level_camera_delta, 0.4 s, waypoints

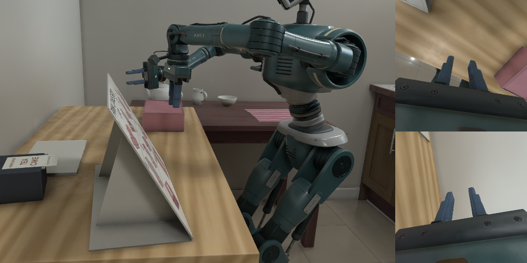R -267 227 1517, -83 6 -56, -5 -100 -4, 30. L -66 249 1169, -5 100 -1, -38 -1 92, 30. Base. Camera 405, 1 28 96, 100 -3 0

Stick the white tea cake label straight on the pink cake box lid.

R500500501500500500500 L500500501500500500500 B504521519
